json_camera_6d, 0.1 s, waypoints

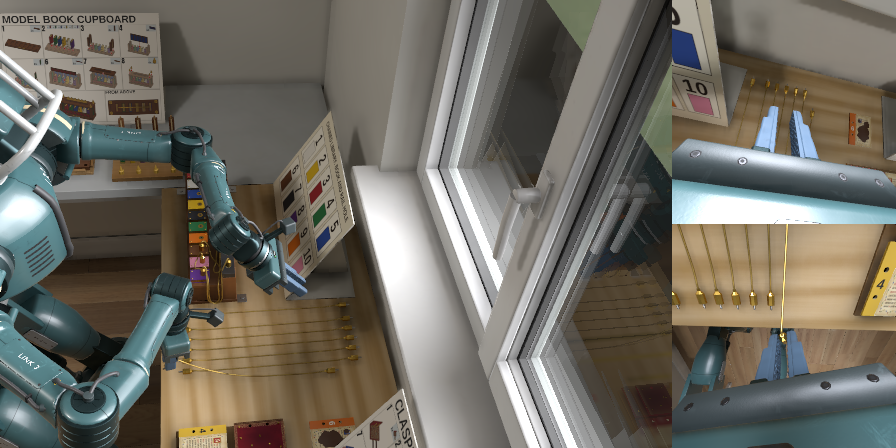R -330 270 1514, -17 71 69, 39 69 -61, 10. L -75 126 1557, 59 51 63, 15 69 -71, 17. Base. Camera 1349, 8 -72 -69
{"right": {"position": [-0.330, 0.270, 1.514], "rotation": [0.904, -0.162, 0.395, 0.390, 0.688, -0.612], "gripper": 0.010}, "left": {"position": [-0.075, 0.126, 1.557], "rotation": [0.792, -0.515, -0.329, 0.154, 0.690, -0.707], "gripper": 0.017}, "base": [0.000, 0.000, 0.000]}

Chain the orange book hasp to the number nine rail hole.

{"right": {"position": [-0.345, 0.253, 1.501], "rotation": [0.879, -0.393, 0.270, 0.473, 0.645, -0.600], "gripper": 0.000}, "left": {"position": [-0.075, 0.209, 1.531], "rotation": [0.805, -0.508, -0.306, 0.163, 0.685, -0.710], "gripper": 0.017}, "base": [0.000, 0.001, 0.000]}
